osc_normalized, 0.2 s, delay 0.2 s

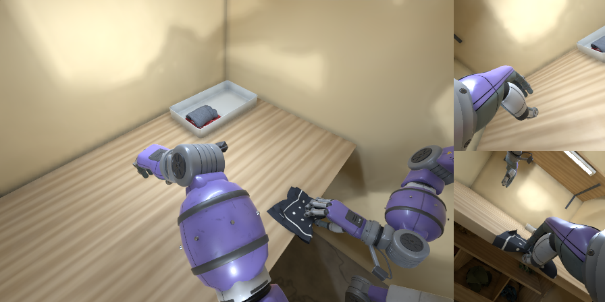R 376 -43 12, 64 -2 -77, 76 -2 64, 12, tips 15 32 124, 21 57 125, 4 60 125, -12 57 121. L 727 194 175, 26 1 -97, -96 -5 -26, 35, tips 15 -22 124, 21 -72 125, 4 -72 125, -12 -72 121. Base. Camera 406 345 596, 42 -55 -72, -79 -62 2

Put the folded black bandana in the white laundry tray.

[-0.012, -0.004, 0.010, 0.000, 0.000, 0.000, 1.00, 0.001, 0.015, 0.000, 0.000, -0.025, -0.005, 0.000, -0.016, 0.000, 0.000, -0.020, 0.000, 0.000, 0.000, 0.000, 0.000, 0.000, 0.000, 0.27, 0.000, 0.000, 0.000, 0.000, 0.000, 0.000, 0.000, 0.000, 0.000, 0.000, 0.000, 0.000, 0.000, 0.000, 0.000]
